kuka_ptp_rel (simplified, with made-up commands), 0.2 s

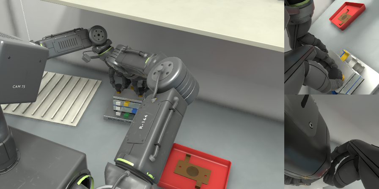R joints 114 7 -124 76 83 -70 99, 628 -46 922, 0 0 -100, 88 -48 0, 20, tips 9 23 104, 21 55 105, 5 55 105, -9 35 47, -18 35 43. L joints 93 18 -91 52 124 -72 -61, 615 38 923, 0 0 -100, 2 100 0, 21, tips 14 -22 105, 20 -55 106, 6 -55 105, -9 -35 47, -18 -35 43. Torso joints 616. Base. Camera -169 -349 1575, 74 27 -62, 38 -92 4

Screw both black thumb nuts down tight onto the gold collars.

R: PTP_REL {A1 0.06, A2 0.12, A3 0.01, A4 0.26, A5 -0.18, A6 0.23, A7 -0.09}
R: GRIP(5.6)
R: SET_thumb({thumb_x -9.9, thumb_y -12.7, thumb_z 3.8})
R: SET_index({index_x 1.3, index_y 6.8, index_z 1.5})
R: SET_middle({middle_x 0.3, middle_y 6.2, middle_z 2.1})
R: SET_ring({ring_x 0.9, ring_y 0.1, ring_z 0.1})
L: PTP_REL {A1 0.04, A2 0.19, A3 -0.07, A4 0.42, A5 -0.13, A6 0.41, A7 0.51}
L: GRIP(7.1)
L: SET_thumb({thumb_x 3.6, thumb_y 11.4, thumb_z 3.7})
L: SET_index({index_x 1.2, index_y -7.6, index_z 2.3})
L: SET_middle({middle_x 0.4, middle_y -4.9, middle_z 2.2})
